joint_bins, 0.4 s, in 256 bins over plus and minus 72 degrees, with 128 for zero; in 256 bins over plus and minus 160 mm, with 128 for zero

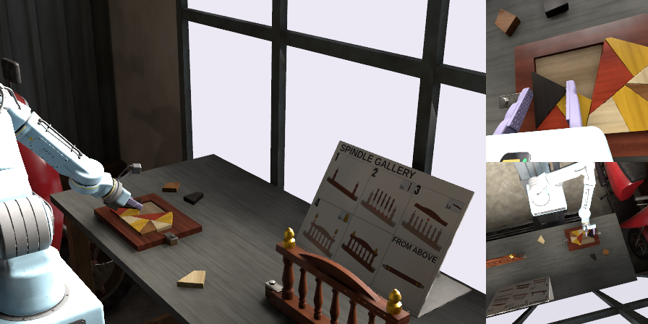R joints -86 61 -49 122 12 -19 -117, 478 323 40, 75 0 -66, 0 -100 0, 55. Torso joints 536. Base. Camera -257 -1257 842, 54 76 -36, 82 -58 -1

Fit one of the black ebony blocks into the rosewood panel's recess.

128 128 128 128 128 128 128 249 128 128 128 128
